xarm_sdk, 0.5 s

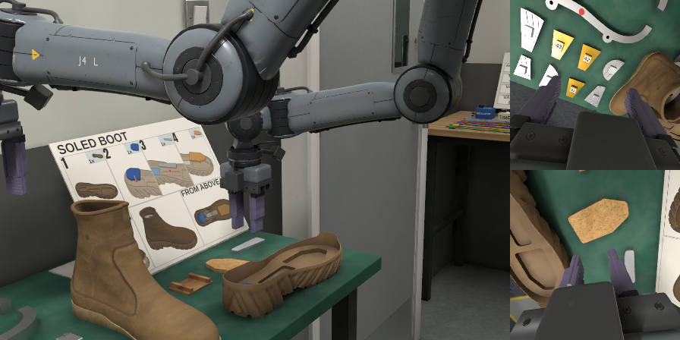R 438 -291 85, -1 0 -100, 96 -29 -1, 37. L 612 192 262, 0 0 -100, 0 -100 0, 94. Base. Camera -3 812 473, 35 -91 -23, -94 -35 -2
right.set_servo_cartesian([437.7, -291.2, 85.5, -179.6, 0.0, 73.2])
right.set_gripper_position(339)
left.set_servo_cartesian([612.1, 192.1, 261.5, -180.0, -0.1, 0.0])
left.set_gripper_position(850)
base.move(0.0, 0.0, 0.0)

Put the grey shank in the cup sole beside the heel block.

right.set_servo_cartesian([473.1, -376.6, 66.4, -179.8, 0.2, 72.0])
left.set_servo_cartesian([612.1, 192.0, 261.6, -180.0, 0.0, 0.0])
base.move(-0.2, -0.1, 0.0)
